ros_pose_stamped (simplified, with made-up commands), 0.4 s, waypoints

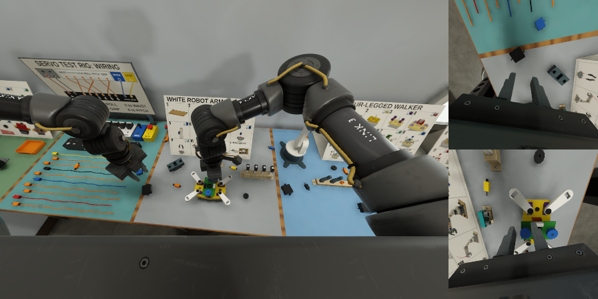R 385 41 918, 0 0 -100, -99 -15 0, 32. L 378 327 945, 0 -1 -100, 88 -48 0, 32. Base. Head 0 55. Camera 122 2 1477, 57 0 -82, 0 -100 0
right_pose: {position: {x: 0.3847, y: 0.0408, z: 0.9176}, orientation: {x: -0.757, y: 0.653, z: 0.001, w: 0.001}}
right_gripper: {position: 0.0317}
left_pose: {position: {x: 0.3775, y: 0.3265, z: 0.9450}, orientation: {x: 0.860, y: 0.510, z: -0.003, w: 0.002}}
left_gripper: {position: 0.0324}
base: {forward: 0.0000, left: 0.0000, turn_left: 0.000}
head: {pan: 0.002, tilt: 0.959}

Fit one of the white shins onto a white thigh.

right_pose: {position: {x: 0.4424, y: -0.1059, z: 0.9156}, orientation: {x: -0.671, y: 0.741, z: -0.002, w: 0.000}}
left_pose: {position: {x: 0.3779, y: 0.3258, z: 0.9452}, orientation: {x: 0.860, y: 0.510, z: -0.003, w: 0.002}}
